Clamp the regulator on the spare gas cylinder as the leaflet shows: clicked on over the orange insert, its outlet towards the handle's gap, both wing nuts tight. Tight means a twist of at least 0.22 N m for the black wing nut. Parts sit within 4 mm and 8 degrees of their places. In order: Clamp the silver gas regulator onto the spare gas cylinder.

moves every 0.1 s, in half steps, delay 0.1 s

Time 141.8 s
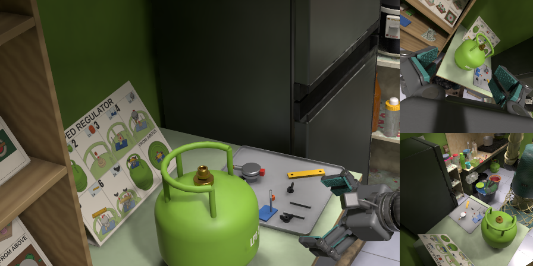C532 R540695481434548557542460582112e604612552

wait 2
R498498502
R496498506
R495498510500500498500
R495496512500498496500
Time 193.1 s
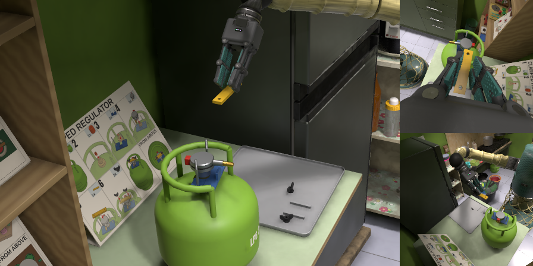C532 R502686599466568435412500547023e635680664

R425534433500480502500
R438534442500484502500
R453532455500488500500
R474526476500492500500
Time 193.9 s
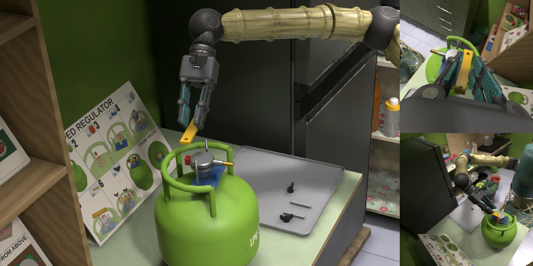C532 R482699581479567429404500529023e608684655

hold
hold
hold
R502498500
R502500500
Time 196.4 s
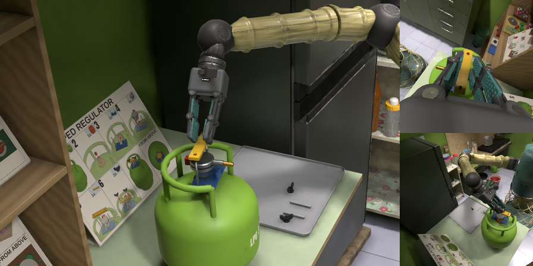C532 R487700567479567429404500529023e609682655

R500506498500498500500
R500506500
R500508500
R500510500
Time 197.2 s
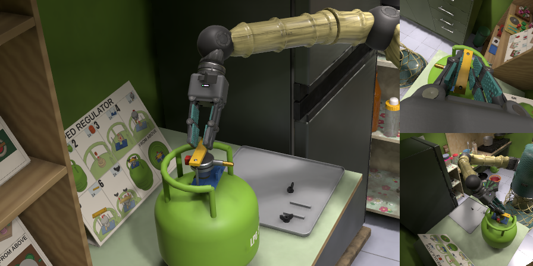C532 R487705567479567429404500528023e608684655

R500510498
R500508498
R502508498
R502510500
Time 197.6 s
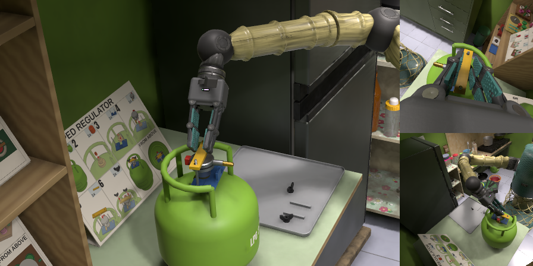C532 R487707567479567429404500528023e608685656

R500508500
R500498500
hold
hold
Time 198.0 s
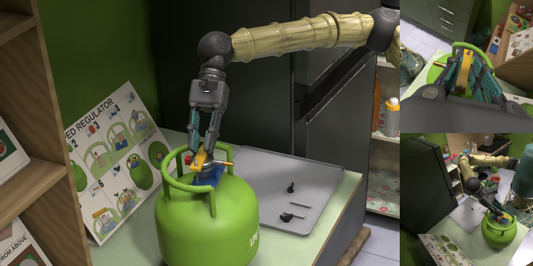C532 R487708567479567429404500528023e608686656

hold
hold
R500500498
R500500498500500500512
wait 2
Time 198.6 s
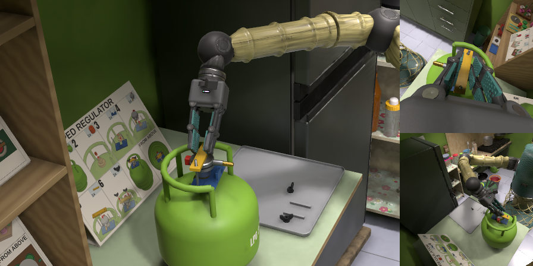C532 R487708567479567429404500528024e608686656

hold
hold
hold
R500486498
R502470500502500502490
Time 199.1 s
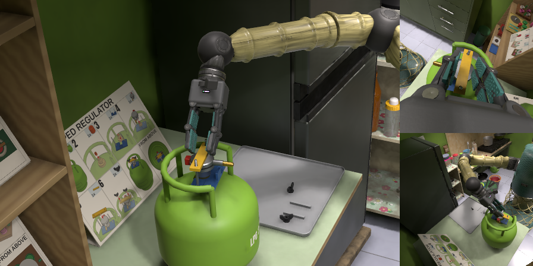C532 R487708567479567429404500528035e608686656

R511460507508496505500
R523456518519488511500
R549468541542478523500
R570482559565470536500
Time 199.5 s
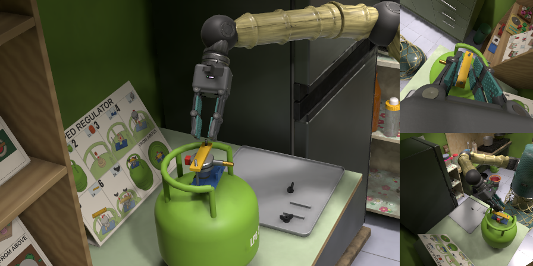C532 R491699570479574436403490521025e610681655

R585484568579468545500
R587486574588470548500
R585496574589474546500
R579510569585476542500
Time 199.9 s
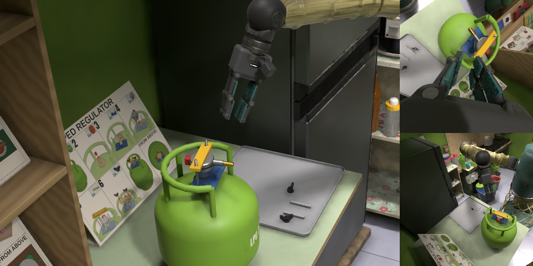C532 R509696585460589480412456482025e630669658

R568534559578470531500
R560558548569466515500
R545586537558460498500
R534606526547456483500
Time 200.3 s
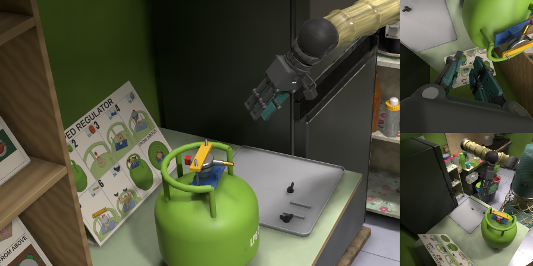C532 R524709599443580518433466434025e652670663

R521618515532454468500
R513620507519454459500e468530508
R508622501511454455500e454532507
R506622500505452452500e444532504
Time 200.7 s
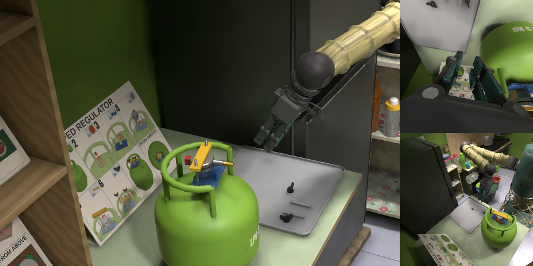C532 R528736601461591515456496410025e647676665

R502620498499452452500e438534500
R502620496497452456500e436540501
R504616498493456462500
R504608500492464468500
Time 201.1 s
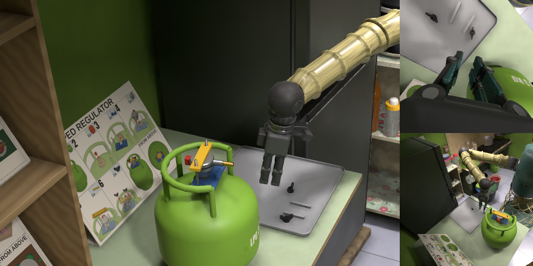C532 R528759601487599505488503401025e636682666

R502590498495476480500
R500572498497488490500
R500548498
R500528500
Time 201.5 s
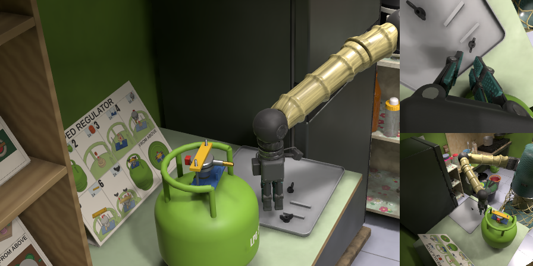C532 R528779601500600500504500400025e626691666

R500512500500500500500
hold
R500498498
hold
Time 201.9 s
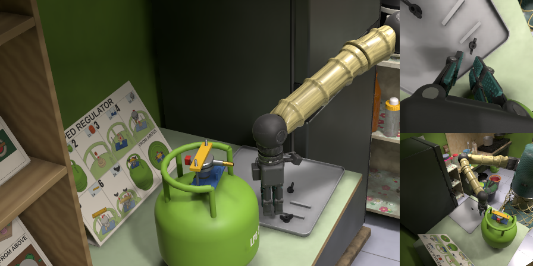C532 R528781601500600500504500400025e626692666

hold
hold
R512504499
R526510498500498500500
R538518495
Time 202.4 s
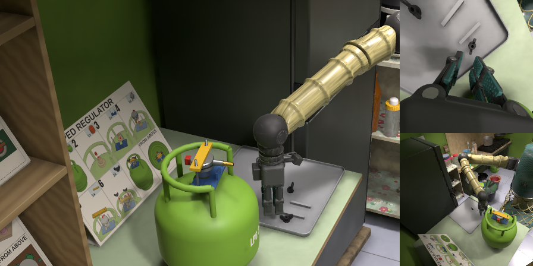C532 R529781601500600500504500400025e626692666

R542522493500496500500
R530522496
R512518499
R502512498
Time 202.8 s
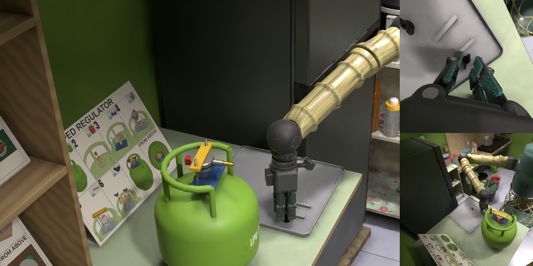C532 R537786600500600500506500400025e631694668

R500504498e500510502
hold
R500498500500500500475
hold
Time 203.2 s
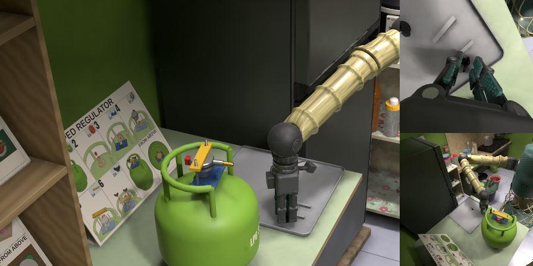C532 R538787600500600500506500400025e631696668

hold
hold
hold
hold
hold
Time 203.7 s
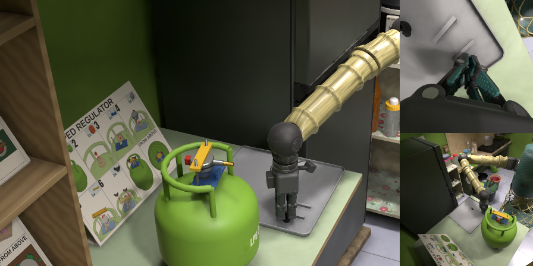C532 R537787600500600500506500400004e631696668

R500486500
R500468498500502500500
R498436496500504500500
R494410494500508500500
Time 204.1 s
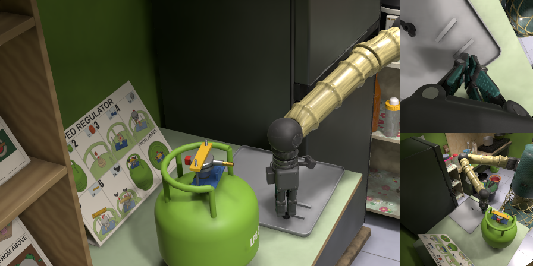C532 R537782600500600500505500400004e632694668

R489394493500512500500
R487386491500514500500
R485380491500514498500
R485380491502514498500e499452482
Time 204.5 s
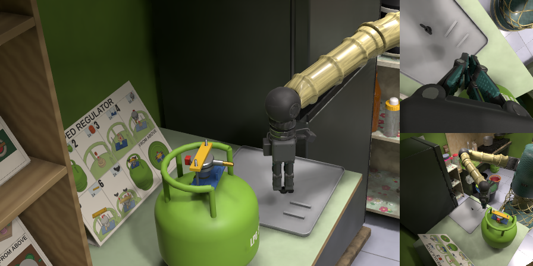C532 R535758598499600500496500400004e635684666

R485382491502514498500
R485382491500514500500
R481382489500516500500
R477384484500516500500
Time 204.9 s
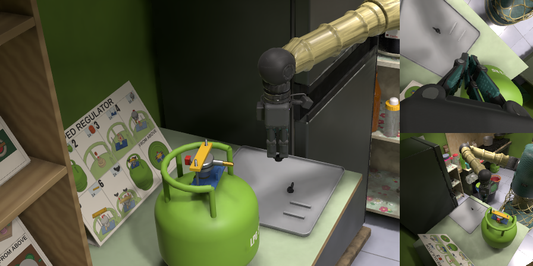C532 R532728596499600500483500401004e635670660

R464388476500516498500
R454394471500518500500
R439408462502518500500
R427420453502518500500
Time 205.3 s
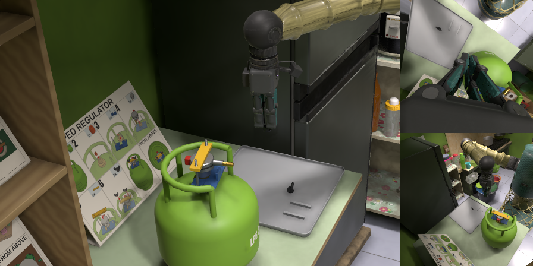C532 R524707591500600500472499404004e630661653

R412442444500518500500
R403464439500518502500
R399484435500518502500
R397496435502516502500
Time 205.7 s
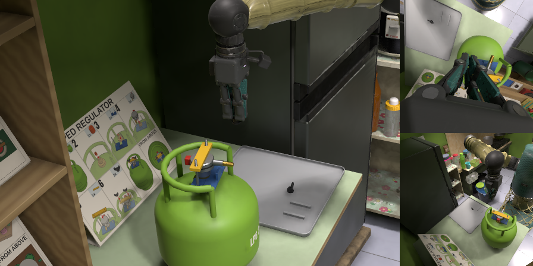C532 R504695579500600500459500409004e612651638

R397502435502514502500
R403506439500514502500
R420510449500512502500
R437514462500508504500
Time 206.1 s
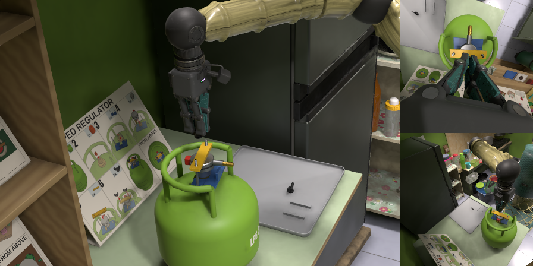C532 R483695565501600500449501414004e592650621

R460518477500504504500
R481520489500502502500
hold
R500504500
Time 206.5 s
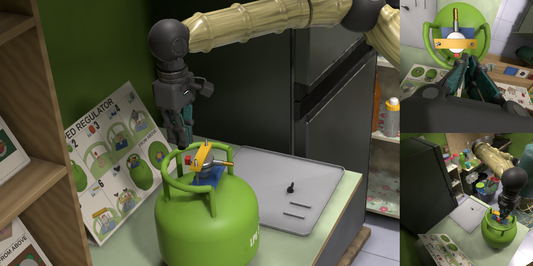C532 R476698560500600500446500416004e584652614

hold
hold
hold
R509502491
R519504483
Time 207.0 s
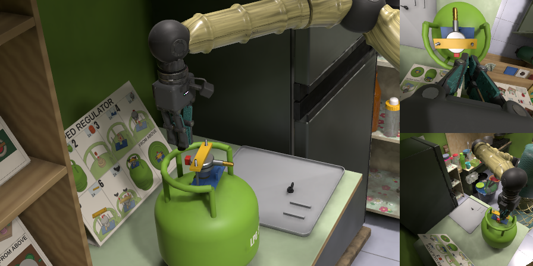C532 R476699560500600500446500416004e584652614

R528506476
R534508474
R527510480
R513510491
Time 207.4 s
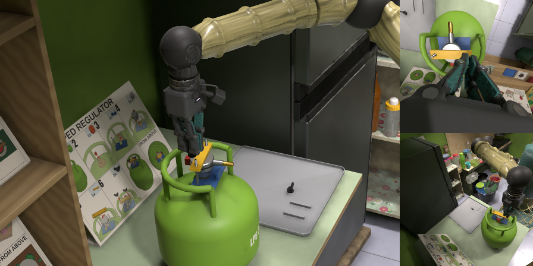C532 R482700555499600501446500416004e586651616

hold
R500502498500500498500
R500500498
hold
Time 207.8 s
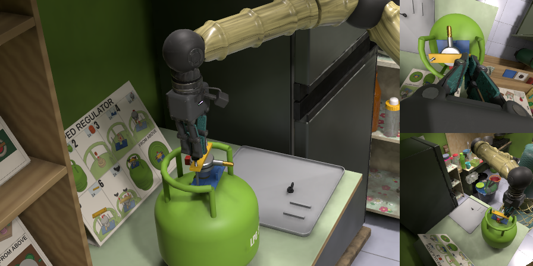C532 R483702554500600500446500416004e587651616

hold
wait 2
R500502500
R500506500
R500510500
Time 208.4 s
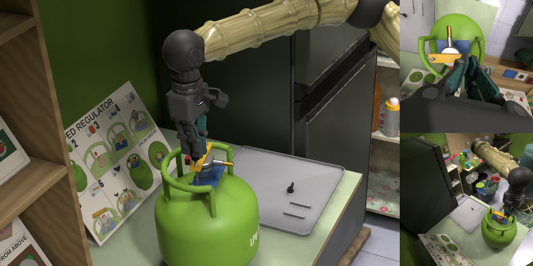C532 R483702554500600500446500416004e587651617

R500510498
R502510498
R502510498
R500510500
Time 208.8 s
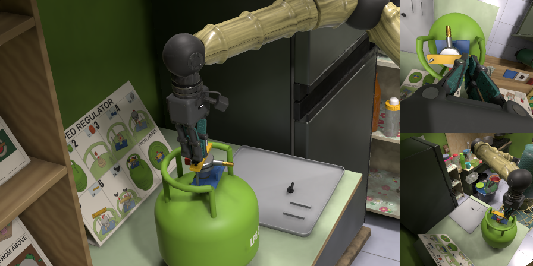C532 R483704554500600500446500416004e586652617

R500510500e502498500
R500510500
R502508498
R500500500
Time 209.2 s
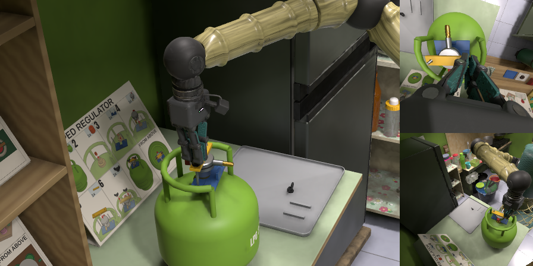C532 R483706554500600500446500416004e587651617

hold
hold
hold
hold
